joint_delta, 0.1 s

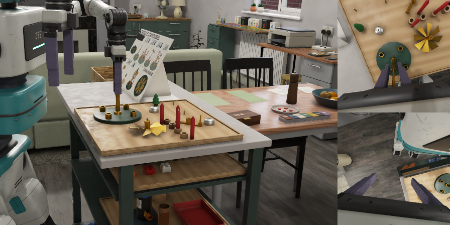R joints -34 134 75 130 -44 88 -102, 259 -160 1124, 0 0 -100, 0 100 0, 128. L joints 130 68 -124 131 -77 84 73, 334 280 980, 0 0 -100, 26 -97 0, 29. Torso joints 364. Camera 568 -1217 1357, -3 96 -29, 100 4 3

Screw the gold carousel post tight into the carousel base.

L497501503500500501769500
